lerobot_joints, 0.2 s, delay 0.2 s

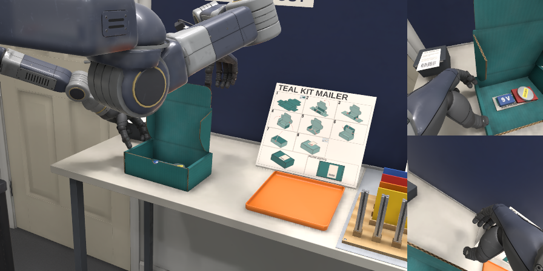R joints 17 107 -104 60 87 -58 50, 683 -82 1056, 0 7 -100, 100 -2 0, 55, tips 15 12 124, 21 82 126, 4 82 125, -12 83 122, -28 84 109. L joints 49 82 -111 96 52 -29 84, 545 104 883, 0 -52 -86, -100 -6 4, 73, tips 15 -3 125, 24 -91 125, 6 -91 125, -10 -40 66, -21 -39 60. Torso joints 572. Base. Camera -469 -616 1344, 85 41 -33, 45 -89 5
{"right_j1.pos": 17.3, "right_j2.pos": 107.2, "right_j3.pos": -103.9, "right_j4.pos": 59.6, "right_j5.pos": 87.0, "right_j6.pos": -58.1, "right_j7.pos": 49.9, "right_grip.pos": 58, "right_thumb_x.pos": 15.2, "right_thumb_y.pos": 11.8, "right_thumb_z.pos": 124.5, "right_index_x.pos": 20.9, "right_index_y.pos": 82.1, "right_index_z.pos": 125.6, "right_middle_x.pos": 4.3, "right_middle_y.pos": 82.0, "right_middle_z.pos": 125.2, "right_ring_x.pos": -12.0, "right_ring_y.pos": 82.8, "right_ring_z.pos": 121.9, "right_little_x.pos": -27.7, "right_little_y.pos": 84.4, "right_little_z.pos": 109.4, "left_j1.pos": 48.9, "left_j2.pos": 82.1, "left_j3.pos": -111.4, "left_j4.pos": 95.8, "left_j5.pos": 52.1, "left_j6.pos": -28.7, "left_j7.pos": 83.8, "left_grip.pos": 76, "left_thumb_x.pos": 14.7, "left_thumb_y.pos": -3.0, "left_thumb_z.pos": 124.6, "left_index_x.pos": 23.8, "left_index_y.pos": -91.0, "left_index_z.pos": 125.4, "left_middle_x.pos": 6.2, "left_middle_y.pos": -91.1, "left_middle_z.pos": 125.1, "left_ring_x.pos": -9.9, "left_ring_y.pos": -40.1, "left_ring_z.pos": 66.5, "left_little_x.pos": -20.9, "left_little_y.pos": -38.9, "left_little_z.pos": 59.7, "t1.pos": 572.1, "forward.pos": 0.0, "left.pos": 0.0, "turn_left.pos": 0.0}

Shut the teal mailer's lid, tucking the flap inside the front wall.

{"right_j1.pos": 13.1, "right_j2.pos": 107.8, "right_j3.pos": -105.6, "right_j4.pos": 57.5, "right_j5.pos": 85.3, "right_j6.pos": -60.7, "right_j7.pos": 50.9, "right_grip.pos": 58, "right_thumb_x.pos": 14.8, "right_thumb_y.pos": 11.9, "right_thumb_z.pos": 124.5, "right_index_x.pos": 20.9, "right_index_y.pos": 82.0, "right_index_z.pos": 125.6, "right_middle_x.pos": 4.3, "right_middle_y.pos": 82.0, "right_middle_z.pos": 125.3, "right_ring_x.pos": -12.0, "right_ring_y.pos": 82.7, "right_ring_z.pos": 121.9, "right_little_x.pos": -27.7, "right_little_y.pos": 84.4, "right_little_z.pos": 109.4, "left_j1.pos": 48.6, "left_j2.pos": 80.8, "left_j3.pos": -112.2, "left_j4.pos": 95.0, "left_j5.pos": 50.2, "left_j6.pos": -28.1, "left_j7.pos": 84.5, "left_grip.pos": 77, "left_thumb_x.pos": 14.7, "left_thumb_y.pos": -3.3, "left_thumb_z.pos": 124.6, "left_index_x.pos": 23.7, "left_index_y.pos": -90.3, "left_index_z.pos": 125.4, "left_middle_x.pos": 6.2, "left_middle_y.pos": -90.9, "left_middle_z.pos": 125.1, "left_ring_x.pos": -10.7, "left_ring_y.pos": -40.2, "left_ring_z.pos": 66.0, "left_little_x.pos": -20.5, "left_little_y.pos": -38.9, "left_little_z.pos": 59.7, "t1.pos": 572.0, "forward.pos": 0.0, "left.pos": -0.1, "turn_left.pos": 0.0}
